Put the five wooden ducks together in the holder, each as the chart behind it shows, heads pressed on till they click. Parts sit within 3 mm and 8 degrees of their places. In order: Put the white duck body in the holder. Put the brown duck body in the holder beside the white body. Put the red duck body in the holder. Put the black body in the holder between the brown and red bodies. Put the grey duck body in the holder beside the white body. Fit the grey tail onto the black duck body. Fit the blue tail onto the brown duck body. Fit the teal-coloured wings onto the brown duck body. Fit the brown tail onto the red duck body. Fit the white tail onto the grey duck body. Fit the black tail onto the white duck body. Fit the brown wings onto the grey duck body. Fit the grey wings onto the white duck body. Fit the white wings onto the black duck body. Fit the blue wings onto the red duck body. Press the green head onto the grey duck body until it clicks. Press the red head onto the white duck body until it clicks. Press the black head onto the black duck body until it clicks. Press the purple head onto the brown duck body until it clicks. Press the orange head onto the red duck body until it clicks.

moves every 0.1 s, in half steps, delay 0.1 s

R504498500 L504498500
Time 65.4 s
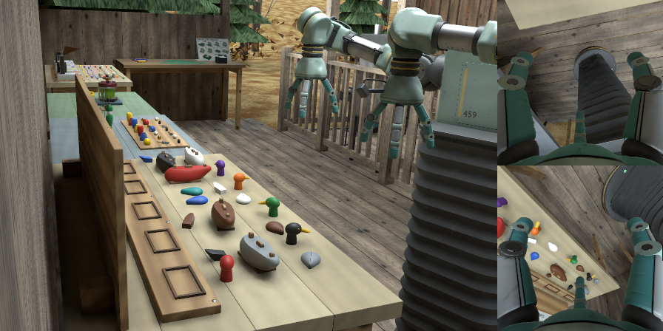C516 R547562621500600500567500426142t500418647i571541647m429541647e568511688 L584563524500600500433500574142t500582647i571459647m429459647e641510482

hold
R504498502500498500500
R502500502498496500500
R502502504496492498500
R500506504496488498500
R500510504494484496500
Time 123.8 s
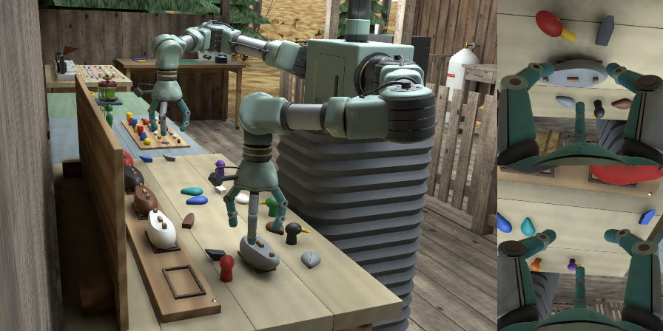C516 R441585642500600500505500600082t500451646i543525646m458525646e473517705 L508605501500600500417500557088t500552647i545474647m455474647e573537473

R540468601500568498500
R529478567500544500500
R515486534502524500500
hold
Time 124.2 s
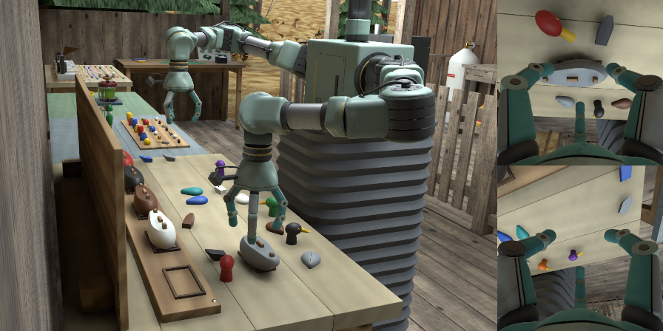C516 R448580660500600499546501589082t500451646i543525646m458525646e483518721 L508605501500600500417500557088t500552647i545474647m455474647e573537473

hold
R502498500
hold
Rt500498501i501501501m498501501
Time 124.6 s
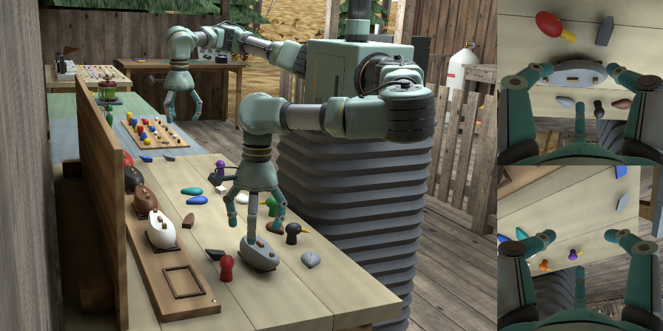C516 R448579661500600500548500588082t500451646i543525646m458525646e484518722 L508605501500600500418500557088t500552647i545474647m455474647e573537473

Rt500490502i508505502m492505502
Rt500481503i518510502m482510502
Rt500472500i524514500m476514500
Rt500480499i521512498m479512498
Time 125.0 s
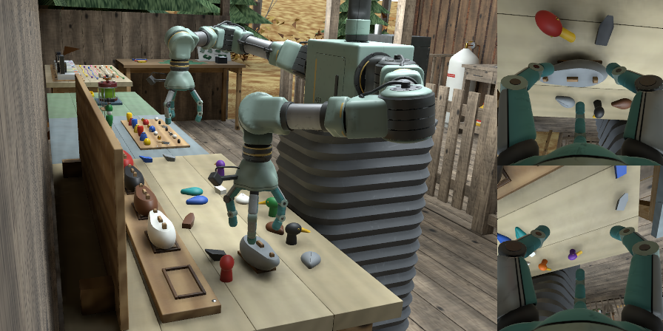C516 R448579661500600500548500588111t500436649i555532649m445532649e484518722 L508605501500600500418500557088t500552647i545474647m455474647e573537473

Rt500485498i512507498m488507498
Rt500493498
Rt500497499
Rt500501500
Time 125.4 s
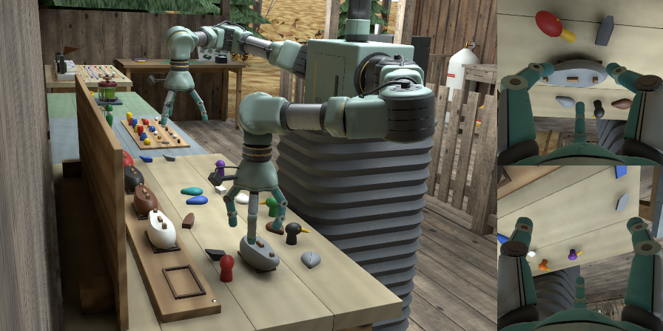C516 R448579661500600500548500588142t500417647i571541647m429541647e484518722 L508605501500600500417500557088t500552647i545474647m455474647e573537473

Rt500501500 L502510500
L502530498
L504550498
L504564498
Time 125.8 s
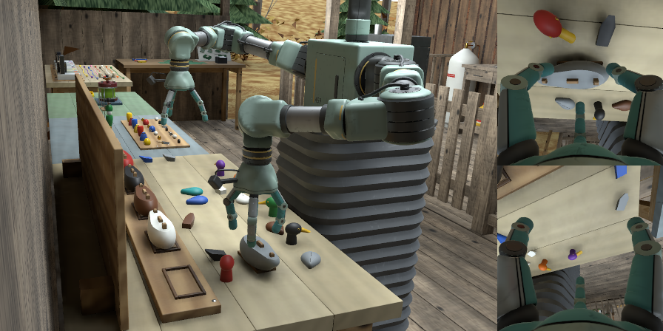C516 R448579661500600500548500588142t500418647i571541647m429541647e484518722 L508608501500600500418500557088t500552647i545474647m455474647e573538473

L504564500
L502554500
L502538500
hold
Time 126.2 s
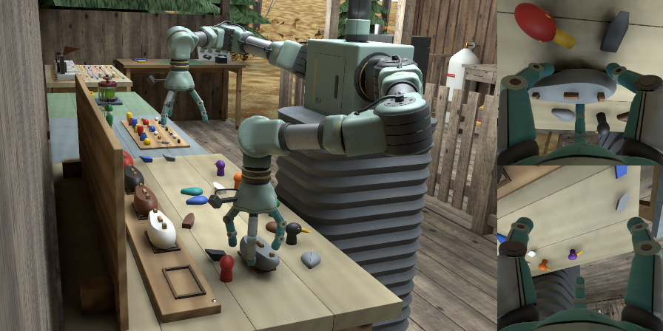C516 R448579661500600500548500588142t500418647i571541647m429541647e484518722 L509617500500600500417500557088t500552647i545474647m455474647e572543474

hold
hold
Lt500495500i496502500m504502500
hold
Lt500495500i496502500m504502500
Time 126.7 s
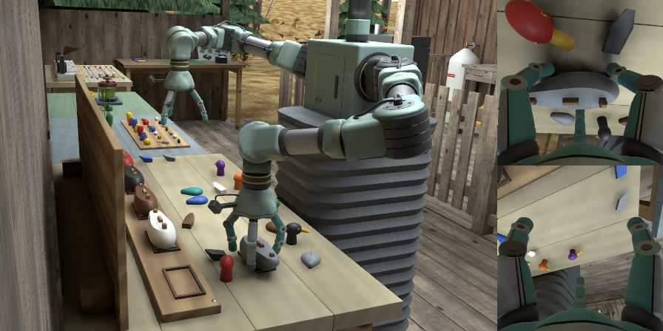C516 R448579661500600500548500588142t500418647i571541647m429541647e484518722 L509619500500600500417500557088t500552647i545474647m455474647e572544474

Lt500495500i496503500m504503500
Lt500495500i496503500m504503500
Lt500495500i496503500m504503500
Lt500495500i495502500m505502500
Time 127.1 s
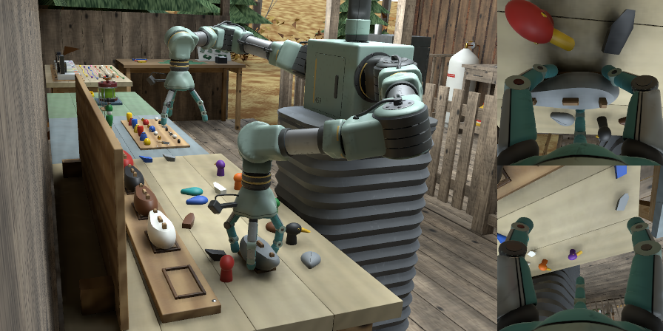C516 R448579661500600500548500588142t500418647i571541647m429541647e484518722 L509619500500600500418500557074t500544647i540477647m460477647e572544474

Lt500495500i495502500m505502500
Lt500501500i495502500m500500499
Lt500499500i499501500m502502500
Lt500495499i495503499m507505499
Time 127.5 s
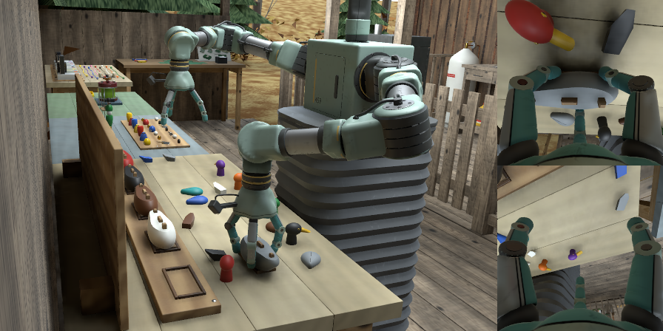C516 R448579661500600500548500588142t500418647i571541647m429541647e484518722 L509619500500600500418500557068t500541647i535480647m463478647e572544474

L502498502t500492498i494503498m510506498
Li493503498
Lt500494499m509506498
Li495501499m508506498
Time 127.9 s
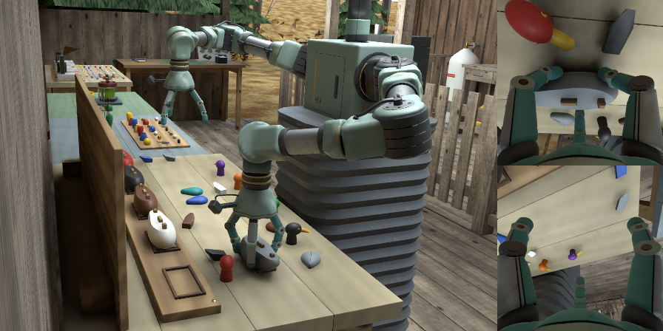C516 R448579661500600500548500588142t500418647i571541647m429541647e484518722 L509619501500600500417500556064t500539646i534482646m463478647e572544474

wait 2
Rt500508500i493496500m507496500 L502488500
Rt500512500i490494500m510494500 L502476500i494500499m507507498
Rt500511500i491495500m509495500 L498462498500492500500
Rt500508499i491495499m509495499 L496452494500482498500
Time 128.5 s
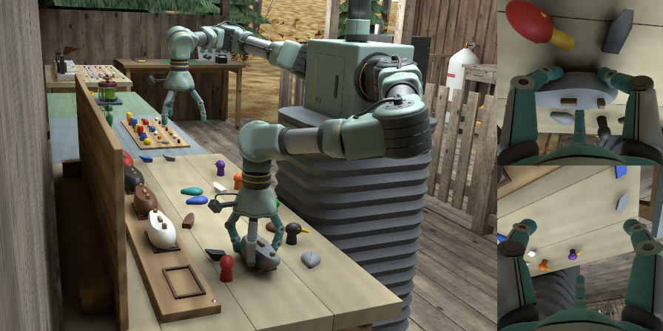C516 R448579661500600500548500588133t500425647i565537647m435537647e484518722 L509618501500600500418500557064t500539646i533482646m463478647e572543474

Rt500506499i491495499m509495499 L490450488502466498500
Rt500505500i491495500m509495500 L484452482502448496500
Rt500506500i490494500m510494500 L476460476502432496500i496500500
Rt500507500i489494500m510494500 L472466472500418496500
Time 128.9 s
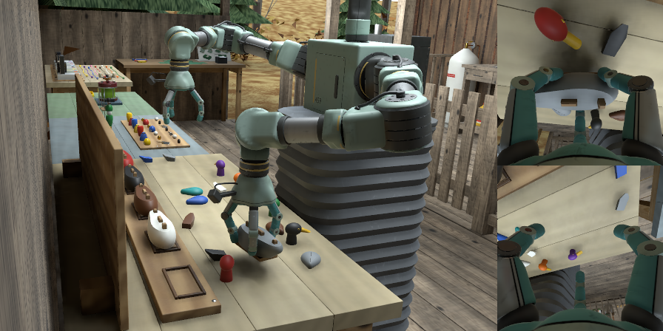C516 R448579661500600500548500588110t500435646i554531646m446531647e484518722 L507611499501600501410501544064t500539646i532481646m462478646e572541474

Rt500508500i490494500m510494500 L469472467502406496500
Rt500508500i490494499m510494499 L469476465502398496500
Rt500508500i490494494m510494495 L467482463504392496500
Rt500508500i490494491m510494491 L465486461504390496500
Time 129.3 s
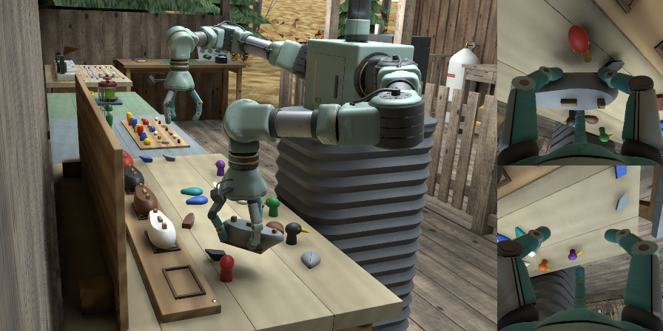C516 R448579661500600500548500588089t500443647i543525647m457525647e484518722 L503607495502600502400502504064t500539646i532481646m462478646e569540474

Rt500508500i489493487m512493487 L465488461504388496500
Rt500512495i490494491m510494491 L465490459504386498500
Rt500512492i496498495m504498495 L465492461504386498500
Rt500511489i497498499m503498499 L465492461506386500500
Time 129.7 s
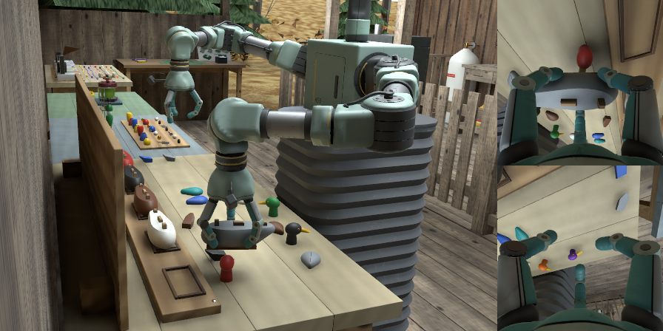C516 R448579661500600500548500588056t500455646i528516634m473516634e484518722 L496605488502600506420506440064t500539646i532481646m462478646e565542475

Rt500512490i498499499m502499499 L465492461506386500500
Rt500507498i497498498m504498498 L465492461506386502500
Rt500497503i499499500m501499500 L465492461504388502500
Rt500498499 L467496461504390504500i496499499
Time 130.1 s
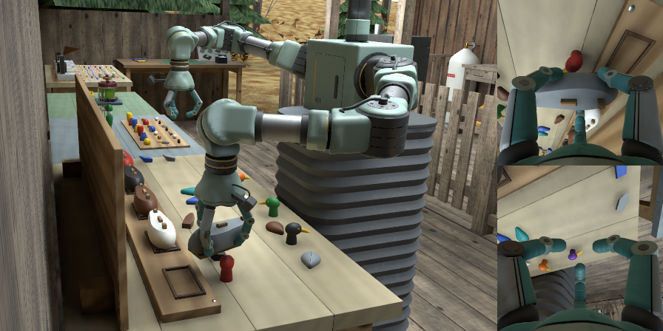C516 R448579661500600500548500588043t500469634i525514632m475514633e484518722 L491605483498600509463508407064t500539646i532481646m462478646e563545477

Rt500501496i500500501 L467498463504392504500
Rt500505496 L469500465504396504500
L471502469504402504500
Rt500500501m501500500 L472506472502408504500
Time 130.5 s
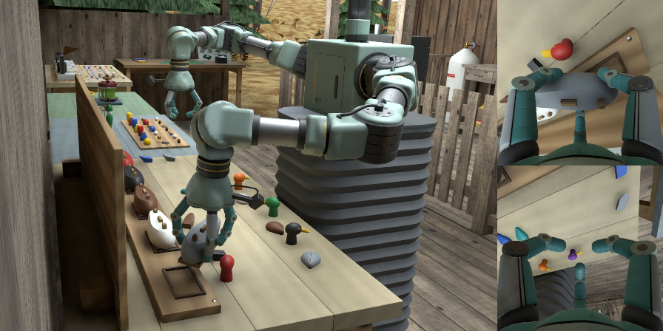C516 R448579661500600500548500588041t500470633i524514633m476514633e484518722 L484604476490599508528511405064t500538646i532480646m462478646e561548478

Rt500502500 L476510476500422504500
L480512480500436504500
Rt500502499 L488516486500454504500
L492520490500468502500
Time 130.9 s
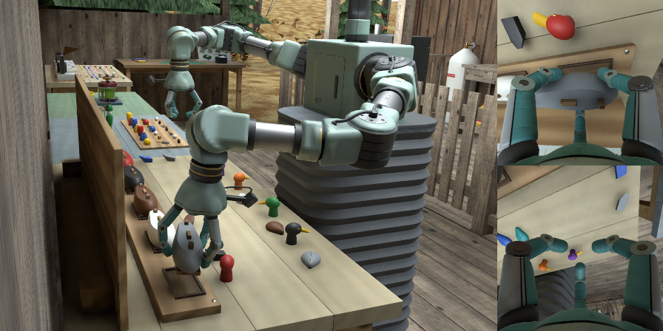C516 R448579661500600500548500588039t500472633i524513633m476514633e484518722 L479606471486599503567512427064t500538646i532480646m462478646e558551479

L496516494500482502500
L500508498
hold
hold
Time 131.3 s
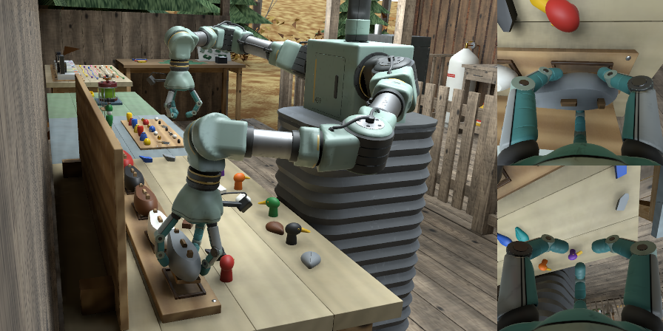C516 R448579661500600500548500588039t500473632i524513633m477514633e484518722 L478609470484599501577513438064t500538646i532480646m462478646e558553480

hold
L502508500500502500500
L502518500500504498500
L502524502
L502520502
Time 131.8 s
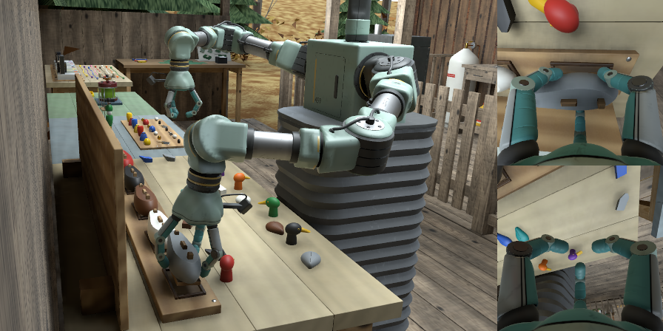C516 R448579661500600500548500588039t500473632i524513633m477514633e484518722 L478610470484599501577513437064t500538646i532480646m462478646e557553480

L504512498
L506506494498500500500
L504502496494500498500
L504504500488500496500
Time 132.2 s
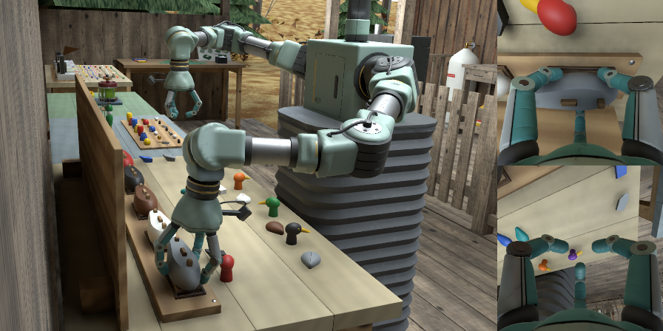C516 R448579661500600500548500588039t500473632i524513633m477514633e484518722 L478613470485599501576512436064t500538646i532480646m462478646e557555481

L504502506490500494500
L508502508494500492500
L504500506502500486500
L500500504506500480500
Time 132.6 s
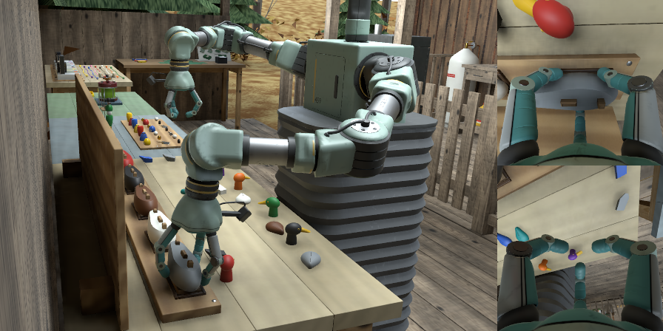C516 R448579661500600500548500588039t500473632i524513633m477514633e484518722 L479614470488599497576507436064t500538646i532480646m462478646e556555481

L496502500508500480500
L494502500506500484500t500497499m510506498
L496500500504500490500
hold
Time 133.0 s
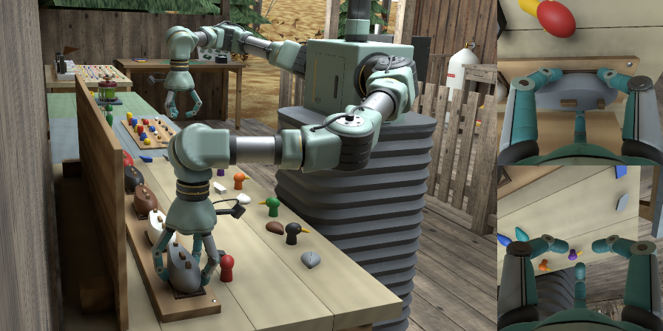C516 R448580661500600500548500588039t500473632i524513633m477514633e484518722 L478615470498600500577502436064t500538646i532480646m461478646e549552484

hold
hold
hold
Lt500497500i497500500m507504500
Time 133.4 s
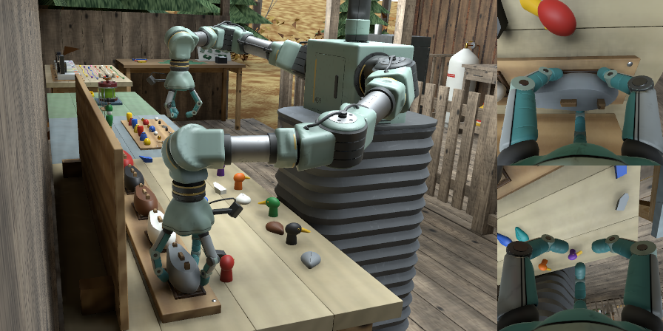C516 R448579661500600500548500588039t500473632i524513633m477514633e484518722 L478615470500600501577501436064t500538646i532480646m462478646e547552485

Lt500499500i499500500m502501500
Lt500501500i501500500m499500500
Lt500502500i502499500m498499500
Lt500504500i503498500m497499500
Lt500504500i504497500m497498500
Lt500508500i508495500m495497500
Li507496500m498499500
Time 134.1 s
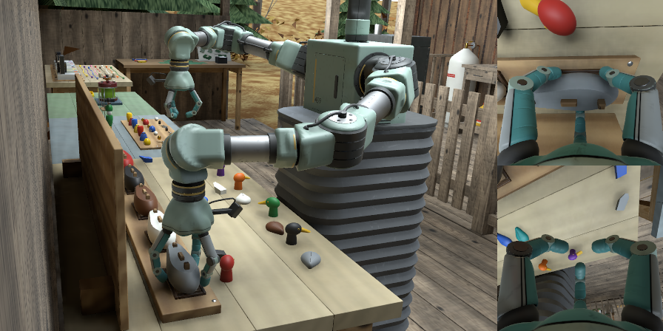C516 R448579661500600500548500588039t500473632i524513633m477514633e484518722 L478615470500600501577501436071t500542646i535479646m459477646e547552485

Lm500499500
Lm501500500
R502500502 L504494500
R496518518 L504482500m501501500
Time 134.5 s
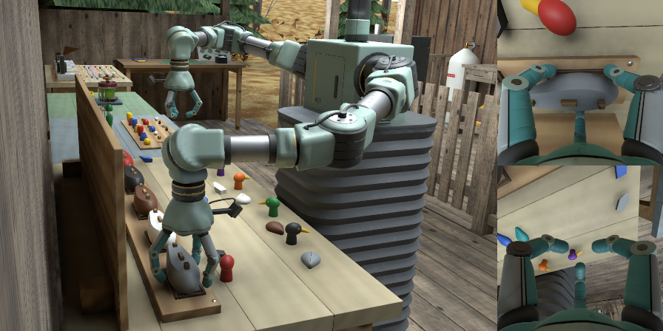C516 R448579661500600500548500588039t500473632i524513633m477514633e484518722 L478615470500600501577501436082t500548646i542475646m457475647e547552485

R489540536 L504464502
R481566558 L502442502
R475584576 L504424502
R470600588500502500500 L506426504500506500500
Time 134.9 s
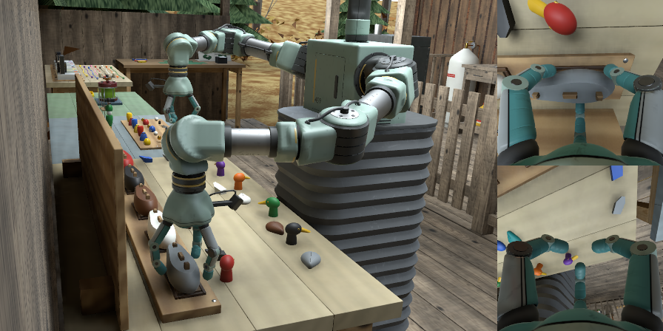C516 R446586666500600500547500588039t500473632i524513633m477514633e485521724 L478610470500600501577501436082t500548646i542475646m457475647e547550484

R468606593 L514438508500514500500
R468608593 L528448518500534500500
R468602589 L544448527500554500500
R473590580500502502500 L563450537500576500500
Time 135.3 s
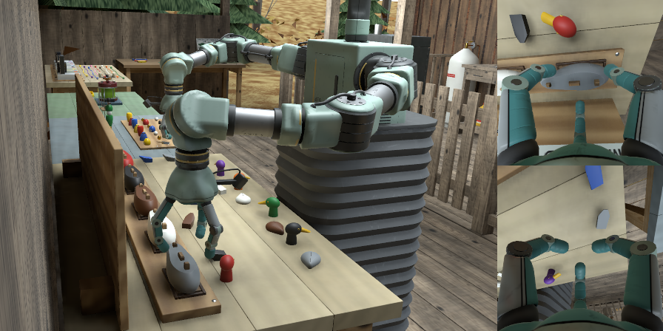C516 R441603681501600500548500588039t500473632i524514633m477514633e489528729 L480600471500600501570500428081t500548646i542475646m458476647e549544482

R479574566e502522504 L575452545500592500500
R487548544 L583458551500600500500
R494524524 L583460553500606500500
L585466553502608498500
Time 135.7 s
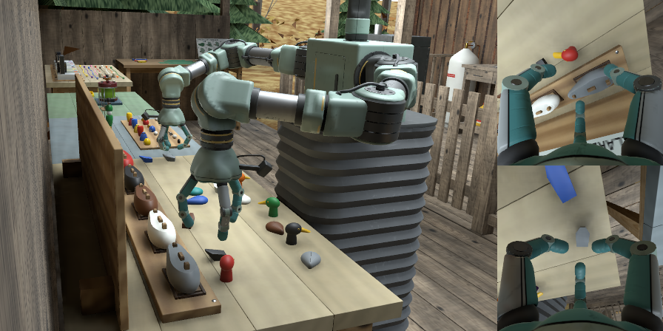C516 R437615691500600500549500587039t500473632i524514633m477514633e491533731 L491592478500600500528500404082t500548646i542475646m458476647e560539477

L585468553502608498500
L585468553502608498500
L585466553500608500500
L587466554500610500500
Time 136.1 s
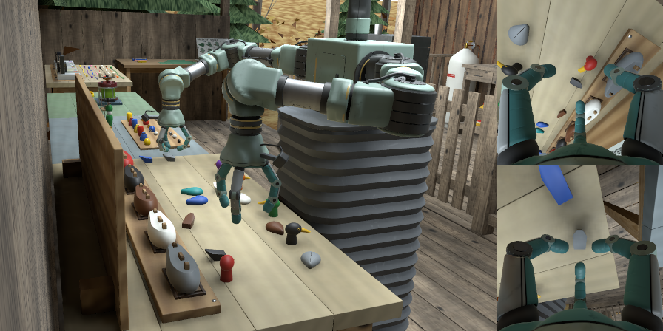C516 R437616691500600500549500587039t500473632i524514633m477514633e491533731 L502588485500600500477500403082t500548646i542475646m458476647e572534473

L585466553500610500500
L583468551502606500500
L581470551502602498500
L575472547502596500500
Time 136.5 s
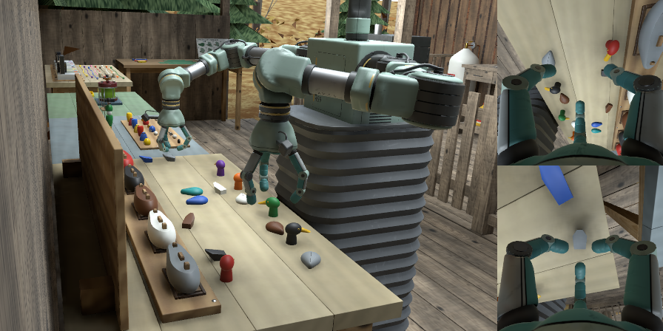C516 R437616691500600500549500587039t500473632i524514633m477514633e491533731 L517583495500600500421500438082t500548646i542475646m458476647e582530471

L567474541500586500500
L548482529500560500500
hold
R502498500
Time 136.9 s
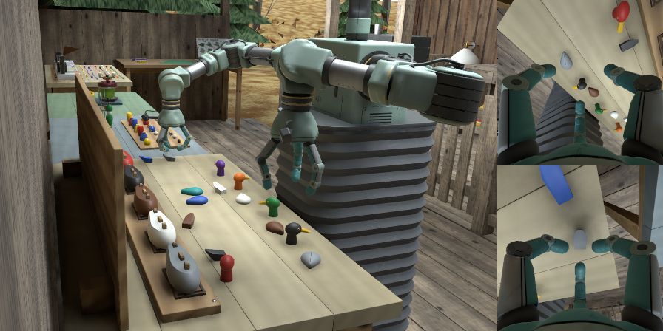C516 R437616691500600500549500587039t500473632i524514633m477514633e491533731 L526579500500600500403499475082t500548646i542475646m458476647e590528471

hold
hold
hold
L504496500500500500500
Lt500501500
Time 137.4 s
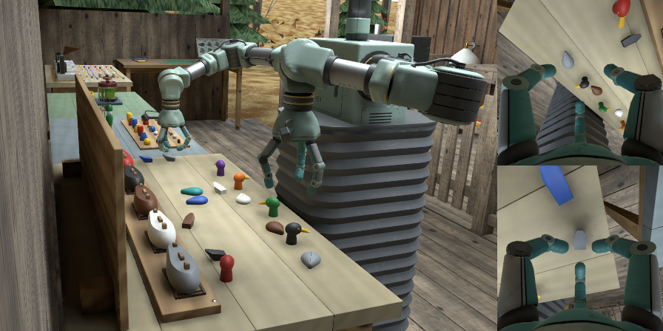C516 R437616691500600500549500587039t500473632i524514633m477514633e491533731 L527579501500600500402500480082t500548646i542475646m458476647e591528471

Lt500505502i505498502m496498502
L502498500t500516503i514493503m487492503
Lt500524502i523487501m478487501
Lt500527498i523487498m477487498
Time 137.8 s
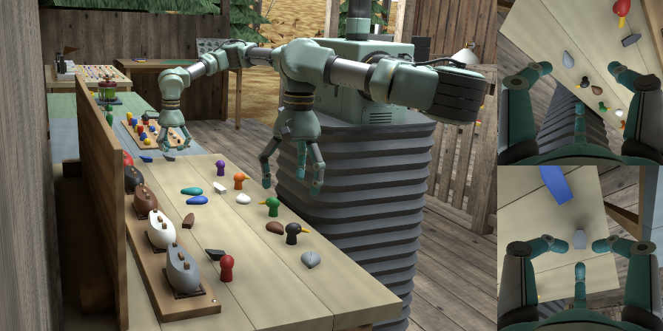C516 R437616691500600500549500587039t500473632i524514633m477514633e491533731 L528579501500600500402500480102t500559649i551471649m449471649e591528471

Lt500517497m484491497
Lt500509498i508495498
hold
hold
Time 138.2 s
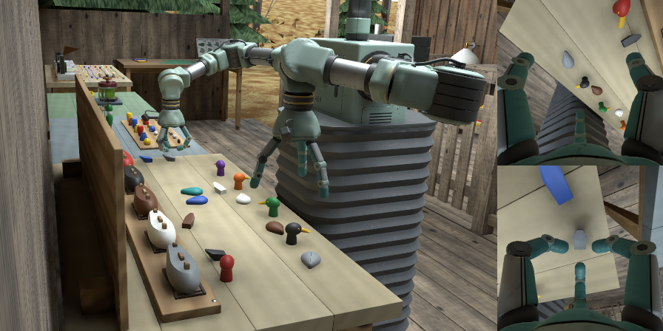C516 R437616691500600500549500587039t500473632i524514633m477514633e491533731 L528579501500600500402500480142t500581647i570460647m430460647e591528471

hold
R504510500
R504522500
R504534500
